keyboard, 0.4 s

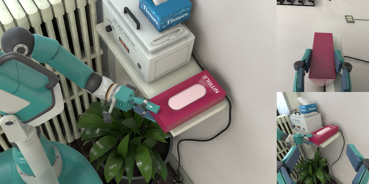R 107 952 296, 23 7 97, 97 10 -23, 96. L 78 1094 595, 87 -1 -49, 0 100 0, 47. Camera 1118, 2 85 52, 100 -2 0

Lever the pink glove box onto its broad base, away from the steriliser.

L> z18
